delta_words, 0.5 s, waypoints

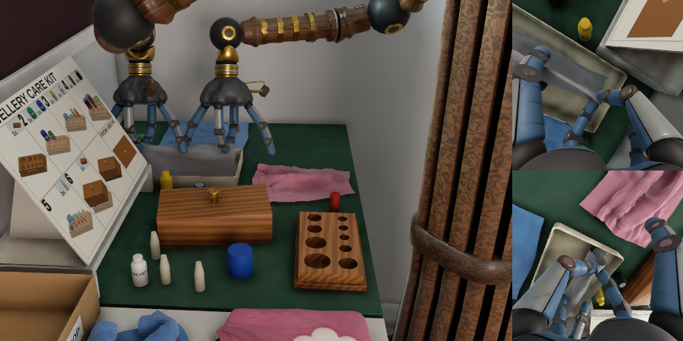R -79 575 1306, -1 95 -30, -29 -29 -91, 0, tips 0 -11 174, 115 0 177, 0 8 173, -116 0 177. L -297 574 1321, -1 96 -30, -32 -29 -90, 0, tips 0 11 175, 116 0 177, 0 -9 173, -116 0 177. Base. Camera 652, 0 44 90, 100 1 0

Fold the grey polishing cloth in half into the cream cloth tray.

R right 2 down 18 away 25 tipaway 3t500508495i500500500m500487492r500500500 L right 1 down 19 away 25 tipaway 3 close 1t500491494i500500500m500512492r500500500 B500500500
